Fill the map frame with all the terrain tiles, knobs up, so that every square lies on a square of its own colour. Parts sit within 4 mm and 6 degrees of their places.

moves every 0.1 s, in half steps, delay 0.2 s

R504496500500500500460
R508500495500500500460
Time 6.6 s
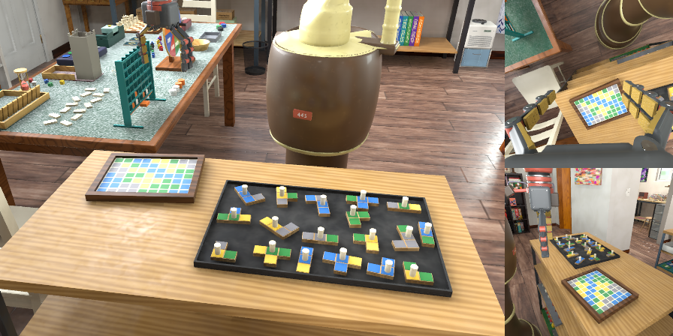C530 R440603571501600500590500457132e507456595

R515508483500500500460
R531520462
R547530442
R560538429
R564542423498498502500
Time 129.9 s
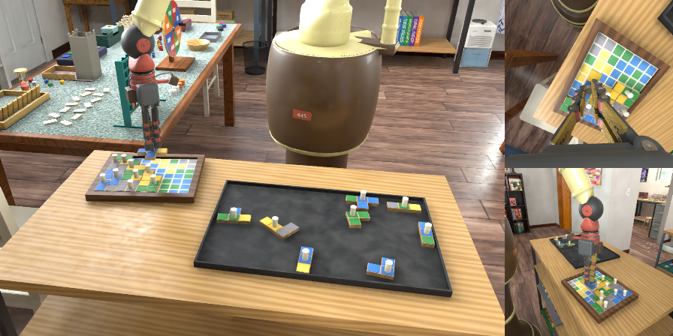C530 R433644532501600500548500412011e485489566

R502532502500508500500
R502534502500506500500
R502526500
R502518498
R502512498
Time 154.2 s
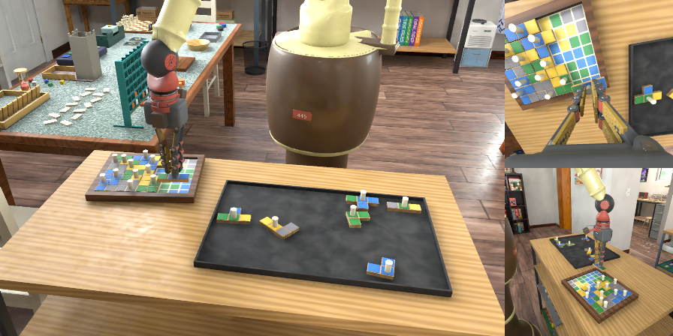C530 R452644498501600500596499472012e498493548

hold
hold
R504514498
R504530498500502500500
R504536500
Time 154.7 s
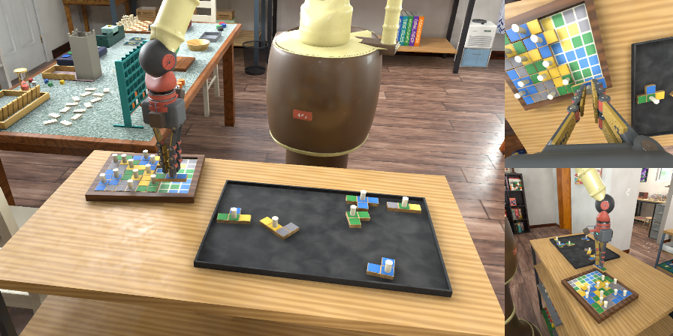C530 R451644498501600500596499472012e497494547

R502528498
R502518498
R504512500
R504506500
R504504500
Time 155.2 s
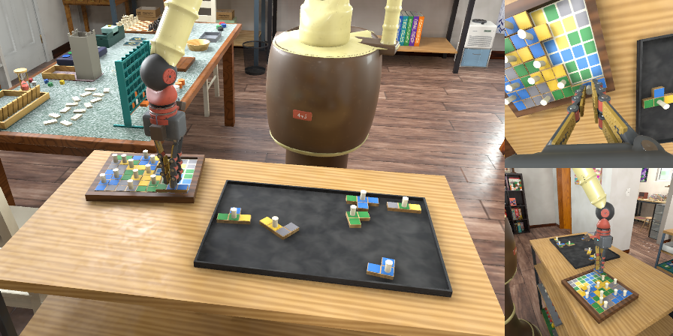C530 R452653498501600501596499471011e495500545

hold
hold
R502498500
hold
R502498500500500500513
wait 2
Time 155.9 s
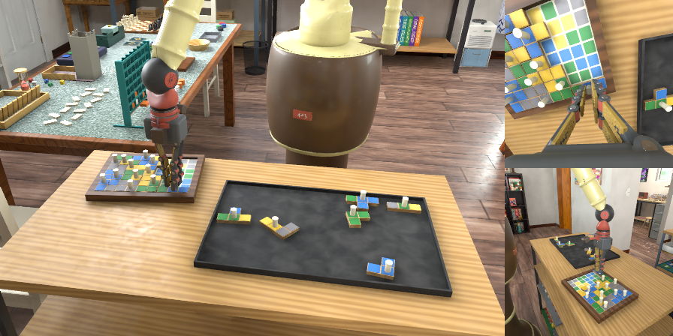C530 R452654498501600501596499471011e495500544

hold
hold
hold
R502494502
R502486502
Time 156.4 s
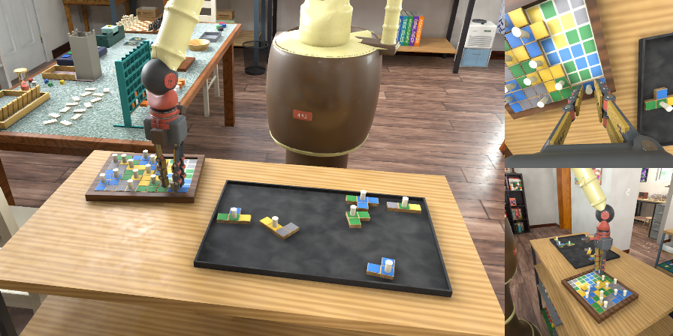C530 R452654497501600501596499471024e495501544

R504474502
R510460501
R522454498500500500504
R549462490500502500500
R578476484
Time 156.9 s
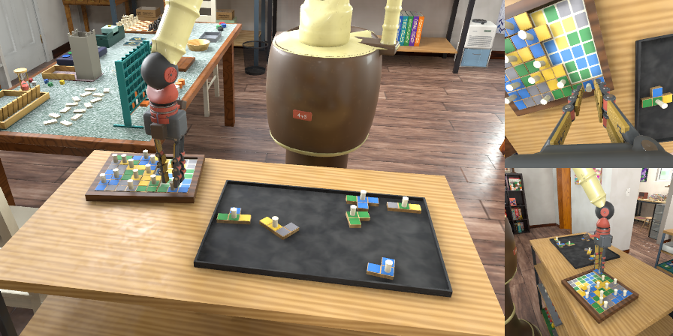C530 R453649497501600501596499471024e498495546

R598488480500502500500
R608494479500502500500
R610496477500504500500
R612496477
R612496479
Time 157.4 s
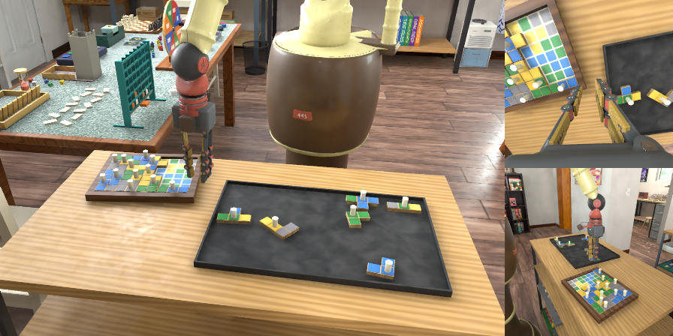C530 R476644492500600501595500469028e512488542

R610498479500502498500
R610498479500504498500
R610496479
R610496479498502498500
R608496477498504498500
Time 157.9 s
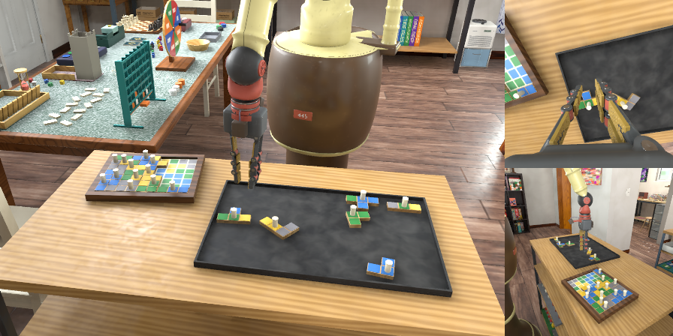C530 R505644486500600501594501467028e529485537

R610498481
R610498481500502498500
R608500479500502498500
R608504477498502498500
R604510478498502498500
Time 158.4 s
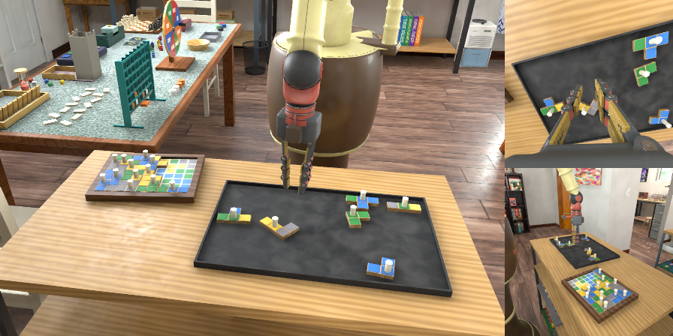C530 R535644480499600501593501464028e546484532

R598516482500504498500
R579516486
R559512489
R537506495
R518500497
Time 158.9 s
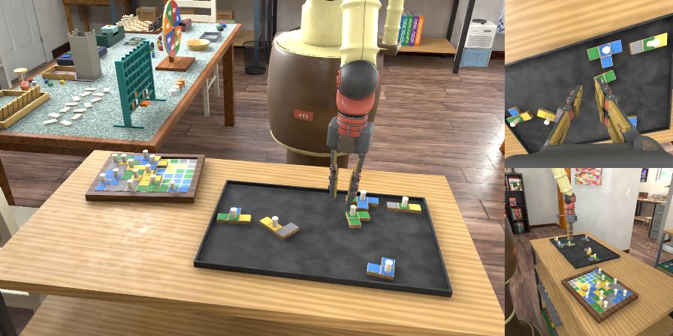C530 R560648475499600501593501462028e561488528

R506498500498500498500
hold
hold
hold
R500510500
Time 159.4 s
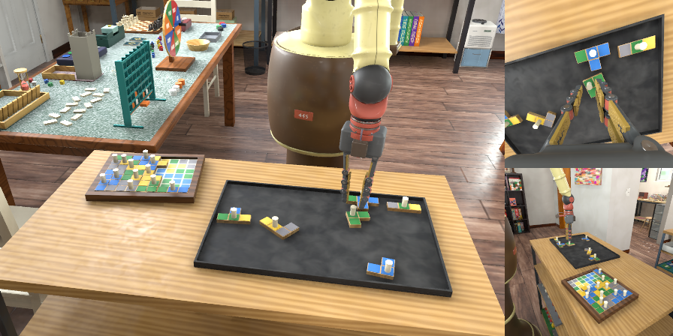C530 R564650474500600501593500462028e562489528

R500524500
R500530502
R498522502
hold
R500500504
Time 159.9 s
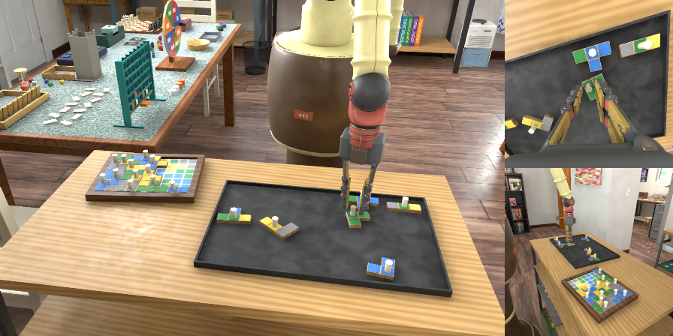C530 R564655474500600501592500462028e562494525

hold
R500496502500500500472
hold
R498496502
hold
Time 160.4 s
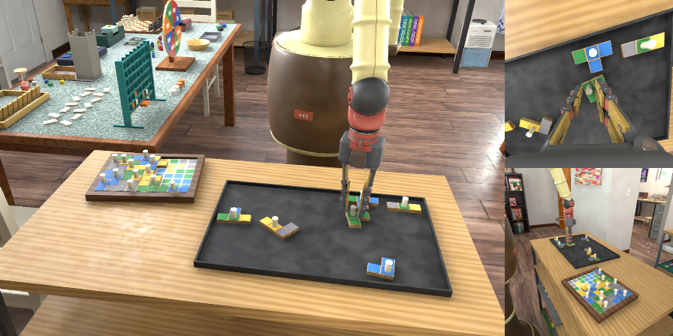C530 R564656474500600501592500462028e562494525

hold
hold
hold
hold
hold
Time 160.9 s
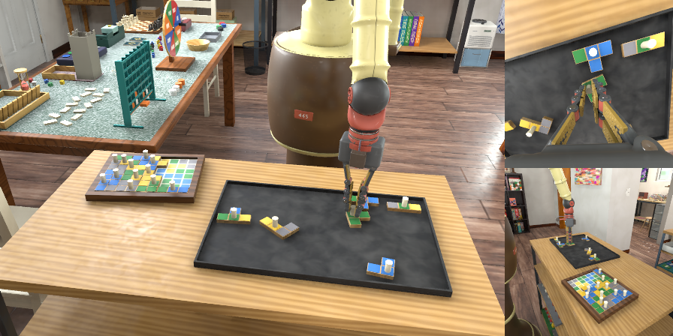C530 R564656474500600501592500462012e562494525

hold
hold
hold
R500480502
R500462502
R498440504
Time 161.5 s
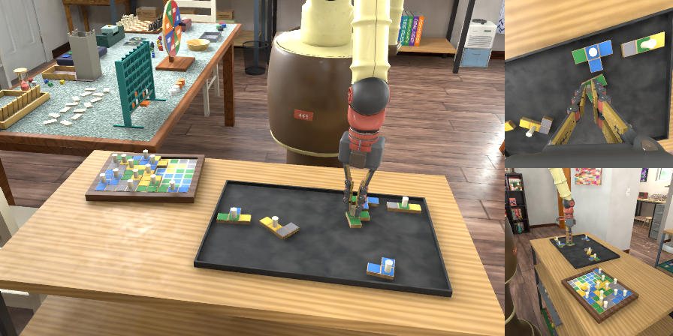C530 R564656474500600501592500462011e562493525

R493432507500496500500
R475440508500488500500
R451460516502480500500
R422478522500470500500
R401490528500464500500
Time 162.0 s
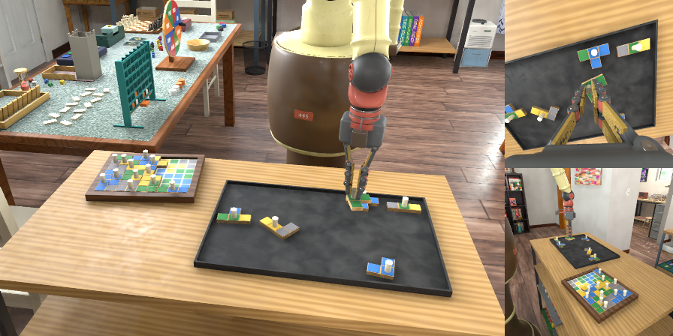C530 R561642475500600500595500468011e559483532

R391496533500462500500
R389496533500460502500
R389496531500460502500
R389496531500460502500
R389498531500460504500
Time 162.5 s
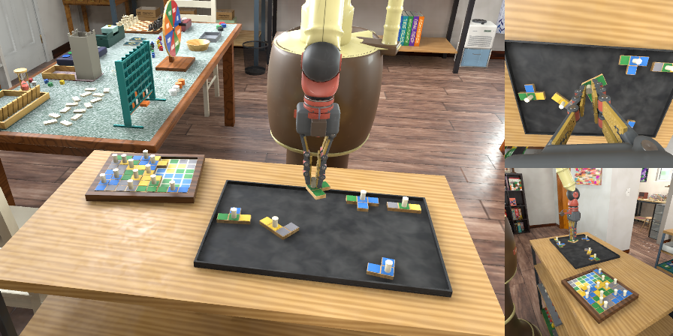C530 R534640482501600500600499501011e542480537

R389498531500460504500
R389496533500460502500
R389496533500462502500
R389496531500462502500
R389496531502460502500
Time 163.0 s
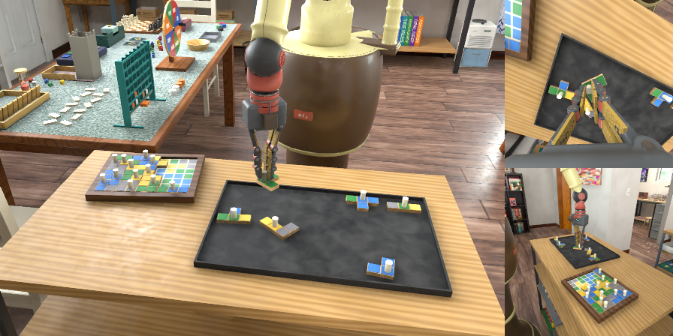C530 R504640489501600500593499537011e525481542

R389498531502460502500
R389500531500460504500
R389500531500460504500
R389502531500460502500
R393506530500462502500
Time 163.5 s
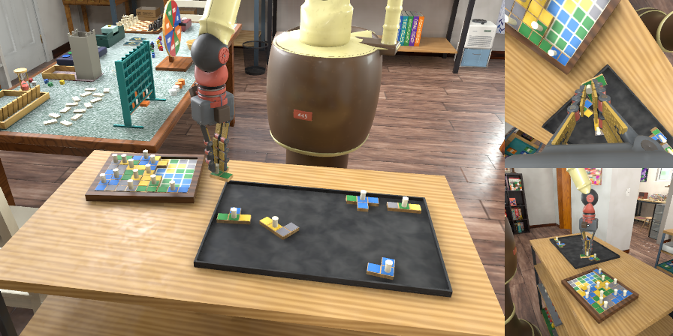C530 R475640497501600500573499568011e509485547

R401512528500462502500
R420512522500468502500
R440508517500476502500
R465504511500486504500
R483500507
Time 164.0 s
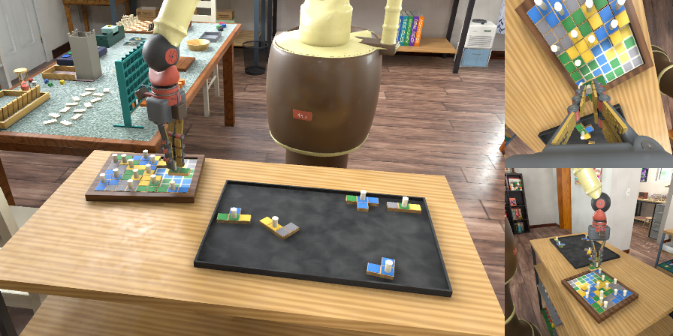C530 R449643504501600500548499588011e495492551

R496496502500498502500
R500496500
hold
hold
hold
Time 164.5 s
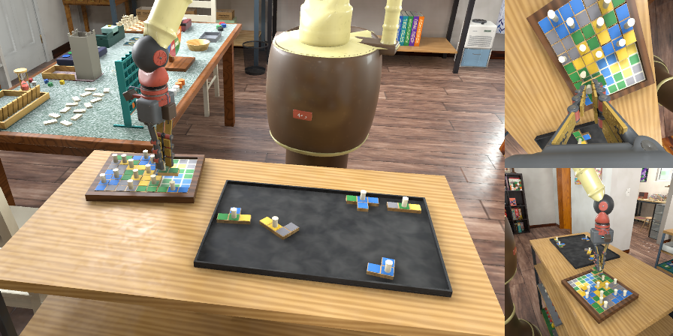C530 R445644505500600500544500590011e494493552

hold
R506496500
R508496499
hold
hold
hold
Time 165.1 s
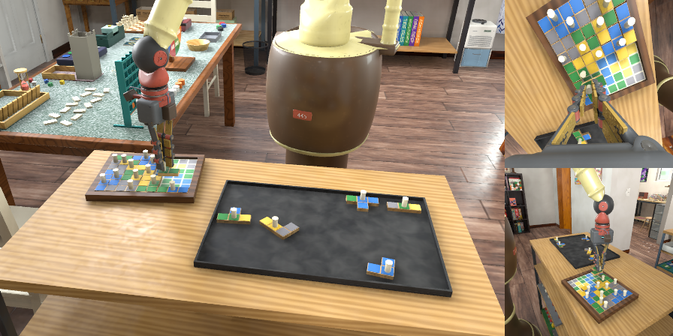C530 R446644505500600500544500590011e495493552

R502514502
R502530502
R502536500
R500528498
R502520500
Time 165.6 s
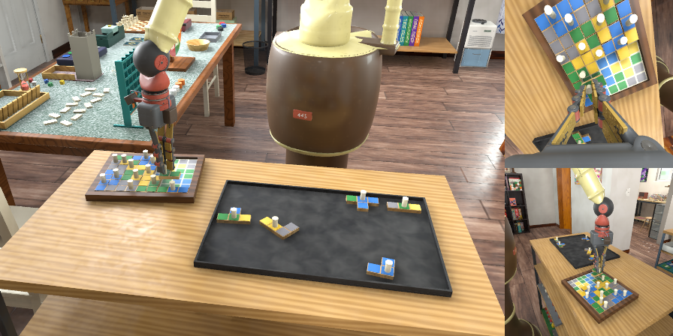C530 R446649505500600500544500590011e493497550

R502512500
R502504500
R502504502
hold
hold
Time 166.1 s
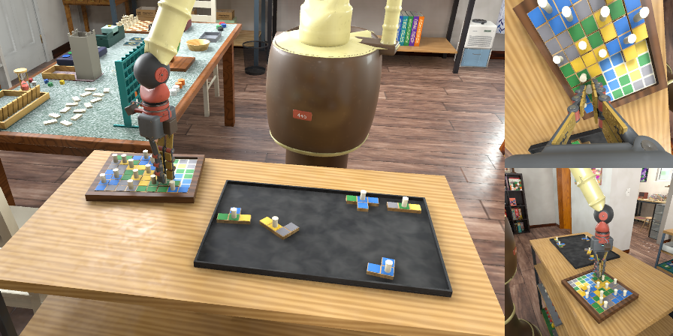C530 R446654504500600500544500590011e492500549

hold
R502498500500500500513
hold
hold
hold
hold
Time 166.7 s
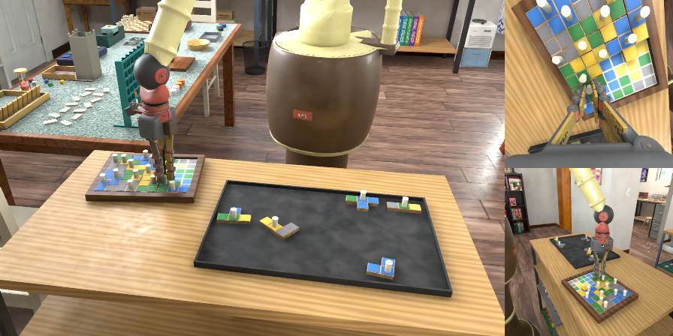C530 R445654504500600500544500590018e492501549

hold
R504490502
R504480502
R506466500
R514456499
